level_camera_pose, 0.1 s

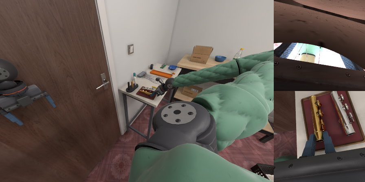R 139 523 644, -57 76 32, 50 0 87, 21. L -457 336 276, 0 100 0, 56 0 83, 110. Camera 556, 0 60 80, 100 0 0
R535631411443576532550500587021 L386584319500600500556500583110

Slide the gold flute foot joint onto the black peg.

R535624411444576533551501586013
